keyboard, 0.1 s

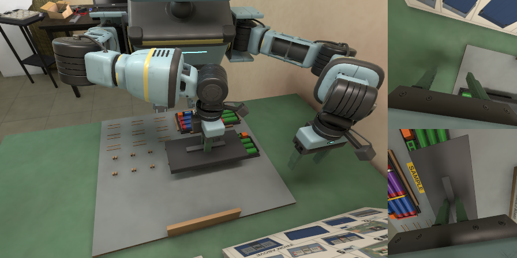R 49 463 397, 0 100 -1, 25 -1 -97, 15. L 312 447 330, 0 100 0, -97 0 -25, 69. Base. Camera 546, 2 71 71, 100 -3 0

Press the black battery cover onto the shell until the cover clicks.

R> d3 w31 x4
